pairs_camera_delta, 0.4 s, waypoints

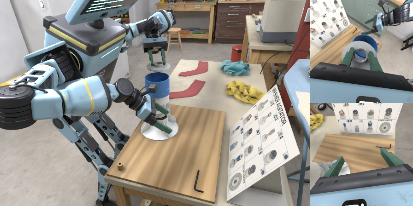R 44 66 814, 77 52 36, 5 51 -86, 110. L 15 -185 974, 14 92 -37, -99 11 -9, 43. Camera 1443, -5 -86 -51

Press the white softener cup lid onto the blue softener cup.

R: position x=+0 y=+0 z=+0 | L: position x=-4 y=+16 z=-20 rotation rx=-0.3 ry=+0.2 rz=-0.4 grip=-13
